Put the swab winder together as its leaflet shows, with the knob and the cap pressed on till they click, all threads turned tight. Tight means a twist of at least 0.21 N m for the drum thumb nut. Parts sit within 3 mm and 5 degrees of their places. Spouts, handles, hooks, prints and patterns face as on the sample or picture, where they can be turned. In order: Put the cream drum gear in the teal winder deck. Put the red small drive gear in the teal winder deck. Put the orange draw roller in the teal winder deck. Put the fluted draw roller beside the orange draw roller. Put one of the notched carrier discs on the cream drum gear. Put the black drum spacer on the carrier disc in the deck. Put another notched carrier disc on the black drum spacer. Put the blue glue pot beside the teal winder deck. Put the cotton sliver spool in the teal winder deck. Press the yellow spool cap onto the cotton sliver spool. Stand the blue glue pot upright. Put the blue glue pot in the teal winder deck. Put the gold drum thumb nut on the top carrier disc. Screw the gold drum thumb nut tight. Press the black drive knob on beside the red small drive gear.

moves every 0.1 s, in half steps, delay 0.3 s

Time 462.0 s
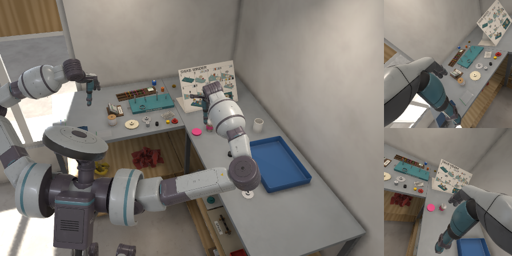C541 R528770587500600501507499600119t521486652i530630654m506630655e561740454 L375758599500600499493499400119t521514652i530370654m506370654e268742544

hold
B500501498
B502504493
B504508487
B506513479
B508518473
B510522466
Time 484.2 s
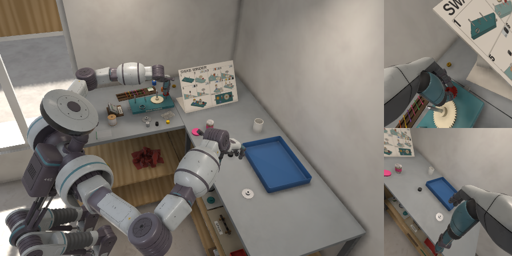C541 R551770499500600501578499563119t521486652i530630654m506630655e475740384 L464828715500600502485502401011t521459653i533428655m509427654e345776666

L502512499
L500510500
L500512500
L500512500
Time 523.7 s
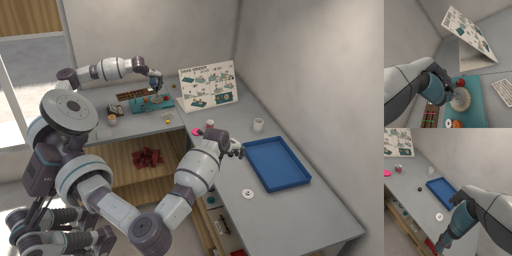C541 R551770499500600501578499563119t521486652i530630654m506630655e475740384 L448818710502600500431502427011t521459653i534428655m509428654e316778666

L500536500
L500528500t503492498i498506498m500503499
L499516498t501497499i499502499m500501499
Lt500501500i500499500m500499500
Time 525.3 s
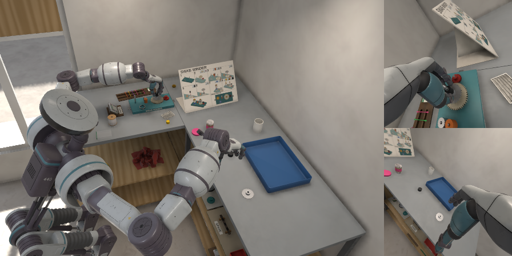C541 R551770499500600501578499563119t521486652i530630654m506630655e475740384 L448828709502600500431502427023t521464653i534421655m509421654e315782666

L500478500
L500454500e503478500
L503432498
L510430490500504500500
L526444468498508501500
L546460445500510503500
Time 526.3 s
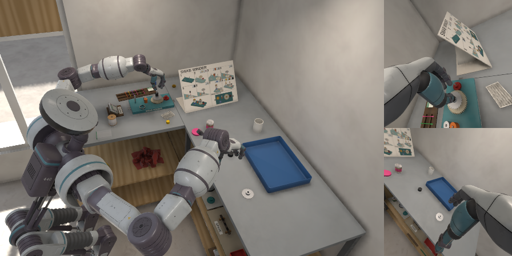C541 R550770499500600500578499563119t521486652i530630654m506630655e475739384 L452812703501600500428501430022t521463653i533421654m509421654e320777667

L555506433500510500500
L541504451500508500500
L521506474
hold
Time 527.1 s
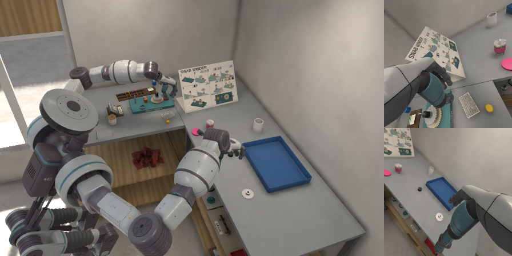C541 R551770499500600500578499563119t521486652i530630654m506630655e475739384 L472812680499600500420499440022t521463653i533421654m509421654e337775667

B501488484
B501480472
B502473463
B501469458
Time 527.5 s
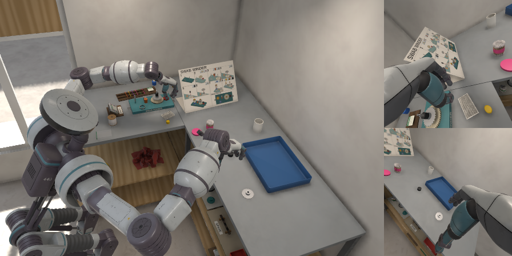C541 R551770496501600500578499562119t521486652i530630654m506630655e475739383 L474812678500600499419499441022t521463653i533421654m509421654e338775666

B501468458
B501471461
B502476468
B501484478
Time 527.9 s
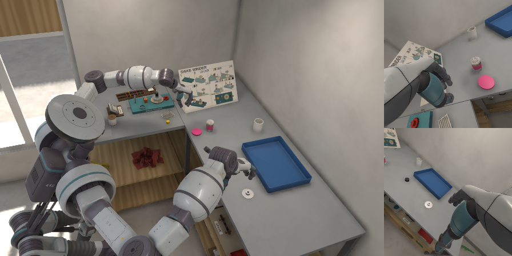C541 R559771465500600500584499554119t521486652i530630654m506630655e471739363 L501812654499600500414499450022t521463653i533421654m509421654e361775659

B501493489
B503503492
B510512484
B518520471
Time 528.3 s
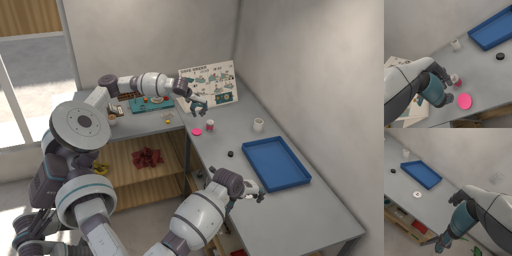C541 R562771440500600501589499546119t521486652i530630654m506630655e465740344 L521812633499600500410499457022t521463653i533421654m509421654e384775649

B524526460
B528529455
B528529455
B525526460
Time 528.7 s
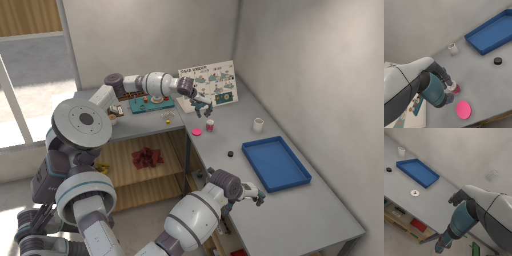C541 R560770436501600501591499541119t521486652i530630654m506630655e460740344 L530812632500600500407500462022t521463653i533421654m509421654e393775652

B518520469
B510512481
hold
hold
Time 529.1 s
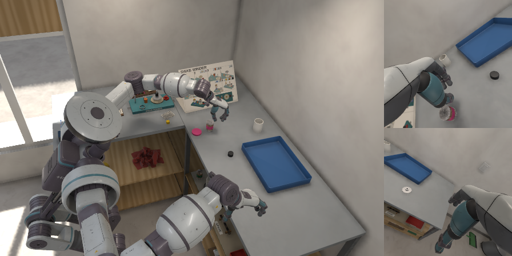C541 R560770427501600500595499530119t521486652i530630654m506630655e448740348 L553813625499600500403499474022t521463653i533421654m509421654e420775662

hold
hold
hold
hold
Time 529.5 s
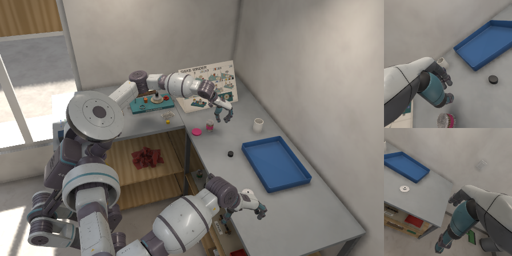C541 R559770425501600500596499528119t521486652i530630654m506630655e444740349 L557812622499600500403499476022t521463653i533421654m509421654e428775663

hold
hold
L504490482500502500500t500503500i500497500m500497500
L511484461500504500500
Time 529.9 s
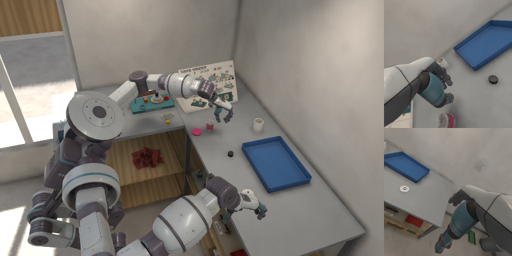C541 R559770425500600500596499528119t521486652i530630654m506630655e444740349 L557812623499600500403499476022t521463653i533421654m509421654e427775663

L519484433500508500500
L523494415500508500500e549494472
L527502401500510500500t501500500e557494466
L529506397500510500500e559496462
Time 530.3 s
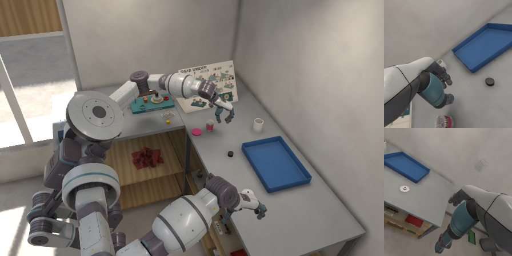C541 R559770425501600500596499528119t521486652i530630654m506630655e444739349 L558810618500600500403500478027t521465653i533418654m509419654e429775662

L530510394500510500500e561498458
L528512395500510500500e560500457
L527516397500510500500e559504455
L529516397500510500500e556500452
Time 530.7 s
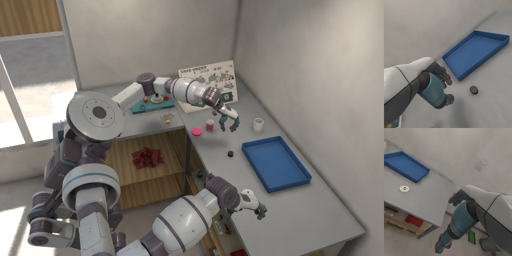C541 R559770425501600500596499528119t521486652i530630654m506630655e444740349 L564810597499600500401499485028t521466653i533418654m509418654e440774656

L529518397499510498500e558500448
L529520397499510498500
L527524397500512500500
L528520398500512500500e555508440
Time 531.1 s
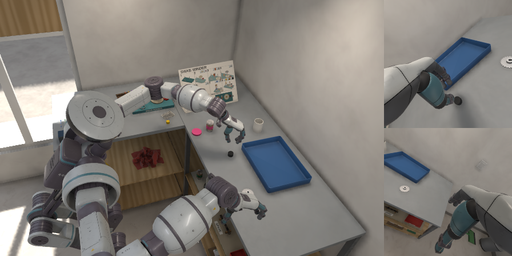C541 R559770425500600500596499528119t521486652i530630654m506630655e444739349 L570813576499600500400499492028t521466653i533418654m509418654e453774646

L528524398499510498500e552508440
L528526398499510498500e549510440
L526530399499510498500e550514434
L527530401500510500500e546514432
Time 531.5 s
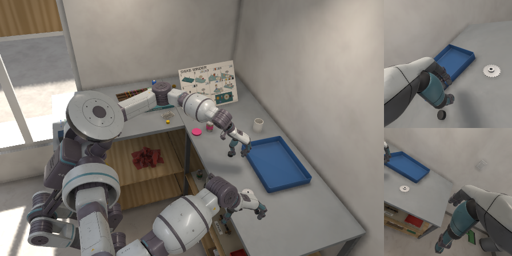C541 R559770425500600500596499528119t521486652i530630654m506630655e444739349 L576818555499600501400499500028t521466653i533418654m509418654e465776635

L527536401500510500500e545516428
L527542404499510498500e542520430
L525544411499510498500e536522435
L522548420499510498500e531526438
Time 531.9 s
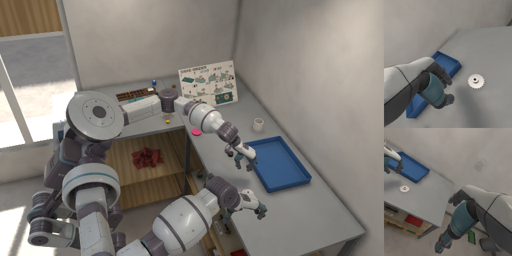C541 R559770425501600500596499528119t521486652i530630654m506630655e444739349 L582824534499600500400499507028t521466653i533418654m509418654e475778621

L516548442500508497500
L509544466500506497500
L503528485
hold
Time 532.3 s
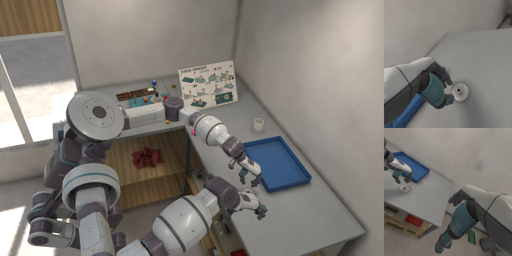C541 R559770425501600500596499528119t521486652i530630654m506630655e444739349 L587833516499600500401499514028t521466653i533418654m509418654e483782607

hold
hold
L500514500
L500526500498500501500
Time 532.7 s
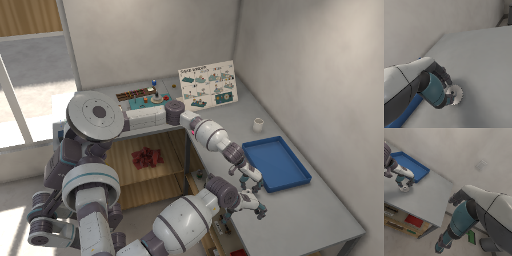C541 R559770425501600500596499528119t521486652i530630654m506630655e444739349 L588838513500600501401500516028t521466653i533418654m509418654e485786603

L500534500
L500528500
L497518500
L500506500
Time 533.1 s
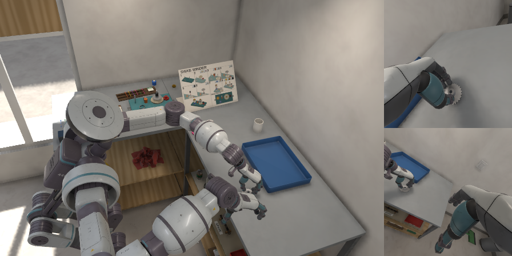C541 R559770425501600500596499528119t521486652i530630654m506630655e444739349 L588841513499600500401499516028t521466653i533418654m509418654e484787603

hold
L500500500
Lt500499500m500501500
L500500500t500496500i500503500m500504500
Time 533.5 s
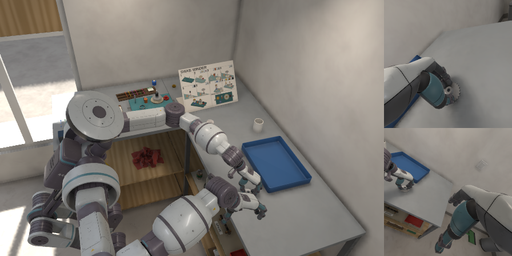C541 R559770425501600500596499528119t521486652i530630654m506630655e444739349 L588845513499600500401499516027t521466653i533418654m509418654e484790603

hold
Lt500496500m500504500
Lt500497500i500503500m500504500
Lt500497500m500504500
Lt500497500i500503500m500504500
Lt500499500i500499500m500500499
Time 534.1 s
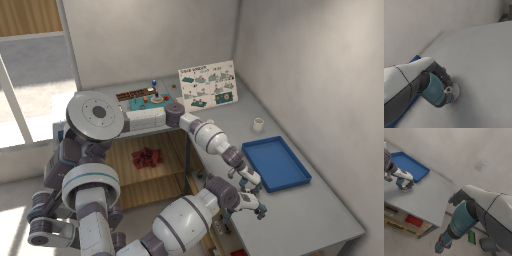C541 R559770425501600500596499528119t521486652i530630654m506630655e444739349 L588845513499600500401499516021t522462653i533421654m509422654e484790603

Lt500495499i500501500m500501499
Lt501490497i499503499m500503498
L500498500t501489497i499505499m499505499
L500482503500498500500i499506498m499506498e500484503
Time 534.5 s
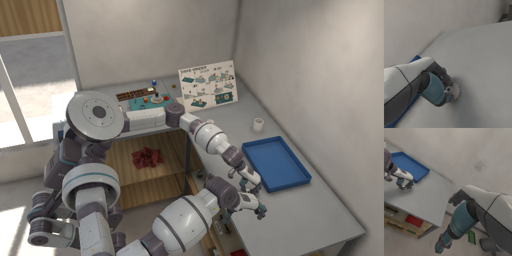C541 R559770425501600500596499528119t521486652i530630654m506630655e444739349 L588845513499600500401499516017t522461653i534422654m509425654e484790603

L494464509e499476508
L477452530500494500500e487470533
L460454553500492500500e474474558
L449456574500490500500t500490497e463476576
